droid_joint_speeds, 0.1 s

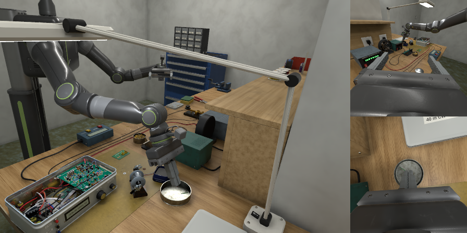R joints 34 52 44 -147 66 24, 586 -708 51, 31 -34 -89, -74 -67 0, 1. L joints 43 7 64 95 -90 104, 605 4 209, -13 -99 -7, -99 13 -4, 110. Torso joints 681. Camera 477 -1227 478, 17 91 -38, 99 -16 6

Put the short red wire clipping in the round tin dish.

[0.10, -0.10, -0.18, -0.10, -0.10, -0.03, 1.00, -0.01, 0.00, 0.00, 0.00, 0.00, 0.00, 0.00, 0.000]
